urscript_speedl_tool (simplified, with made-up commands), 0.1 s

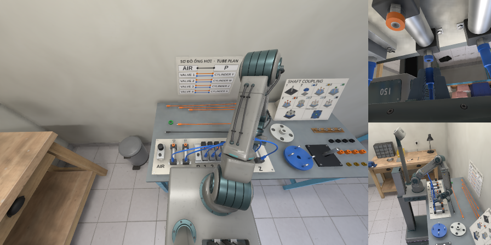R 363 661 252, -18 69 -70, 97 0 -24, 12. Base. Head 0 54. Camera 759, 0 81 58, 100 0 0

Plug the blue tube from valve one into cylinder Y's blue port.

speedl(in_tool([0.024, -0.001, 0.022, 0.00, 0.00, 0.00]), a=5)
rq_move(254)
set_base([0.000, 0.000, 0.00])
set_head([0.00, 0.00])
